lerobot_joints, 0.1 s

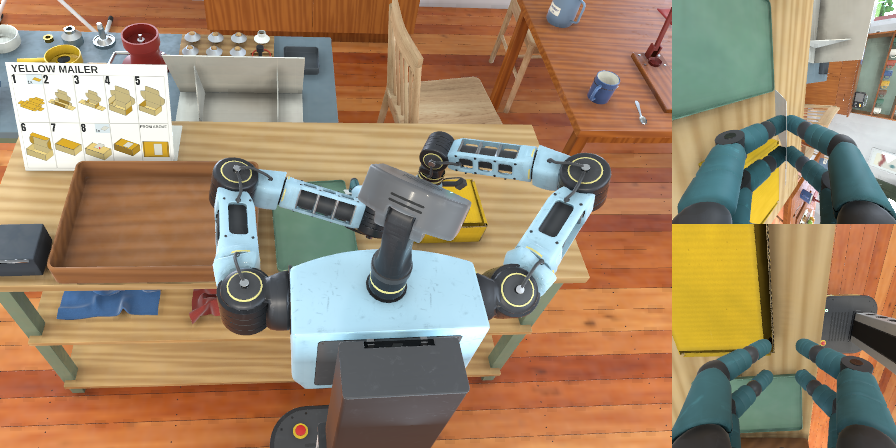R joints 117 47 -120 114 -77 74 61, 430 -175 166, 0 0 -100, -100 0 0, 23, tips 18 -20 131, 19 19 131, -19 20 131, -19 -20 131. L joints 89 12 -102 116 -149 96 108, 482 -27 189, 82 1 -58, 58 1 82, 0, tips 19 7 129, 19 -3 129, -19 -2 130, -19 7 130. Torso joints 698. Base. Camera -434 178 1275, 60 -10 -79, -8 -99 7
{"right_j1.pos": 116.5, "right_j2.pos": 46.6, "right_j3.pos": -119.9, "right_j4.pos": 114.2, "right_j5.pos": -77.4, "right_j6.pos": 74.0, "right_j7.pos": 61.4, "right_grip.pos": 21, "right_thumb_x.pos": 18.1, "right_thumb_y.pos": -20.0, "right_thumb_z.pos": 131.3, "right_index_x.pos": 18.6, "right_index_y.pos": 19.4, "right_index_z.pos": 130.6, "right_middle_x.pos": -18.6, "right_middle_y.pos": 19.8, "right_middle_z.pos": 131.0, "right_ring_x.pos": -18.6, "right_ring_y.pos": -19.8, "right_ring_z.pos": 130.8, "left_j1.pos": 89.4, "left_j2.pos": 12.2, "left_j3.pos": -102.3, "left_j4.pos": 115.7, "left_j5.pos": -148.7, "left_j6.pos": 95.6, "left_j7.pos": 107.6, "left_grip.pos": 0, "left_thumb_x.pos": 18.8, "left_thumb_y.pos": 6.8, "left_thumb_z.pos": 129.4, "left_index_x.pos": 18.6, "left_index_y.pos": -2.9, "left_index_z.pos": 129.2, "left_middle_x.pos": -18.6, "left_middle_y.pos": -2.4, "left_middle_z.pos": 129.5, "left_ring_x.pos": -18.6, "left_ring_y.pos": 7.2, "left_ring_z.pos": 129.9, "t1.pos": 697.8, "forward.pos": 0.0, "left.pos": 0.0, "turn_left.pos": 0.0}

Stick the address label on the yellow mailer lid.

{"right_j1.pos": 116.5, "right_j2.pos": 46.5, "right_j3.pos": -119.9, "right_j4.pos": 114.2, "right_j5.pos": -77.3, "right_j6.pos": 74.0, "right_j7.pos": 61.5, "right_grip.pos": 21, "right_thumb_x.pos": 18.2, "right_thumb_y.pos": -20.2, "right_thumb_z.pos": 131.3, "right_index_x.pos": 18.6, "right_index_y.pos": 19.8, "right_index_z.pos": 130.7, "right_middle_x.pos": -18.6, "right_middle_y.pos": 19.7, "right_middle_z.pos": 130.9, "right_ring_x.pos": -18.6, "right_ring_y.pos": -20.2, "right_ring_z.pos": 130.9, "left_j1.pos": 89.4, "left_j2.pos": 12.4, "left_j3.pos": -102.3, "left_j4.pos": 115.8, "left_j5.pos": -148.7, "left_j6.pos": 95.6, "left_j7.pos": 107.6, "left_grip.pos": 1, "left_thumb_x.pos": 18.7, "left_thumb_y.pos": -16.8, "left_thumb_z.pos": 114.6, "left_index_x.pos": 18.6, "left_index_y.pos": 27.1, "left_index_z.pos": 106.2, "left_middle_x.pos": -18.6, "left_middle_y.pos": 30.7, "left_middle_z.pos": 102.4, "left_ring_x.pos": -18.6, "left_ring_y.pos": -30.8, "left_ring_z.pos": 97.0, "t1.pos": 697.8, "forward.pos": 9.2, "left.pos": -55.2, "turn_left.pos": 0.0}
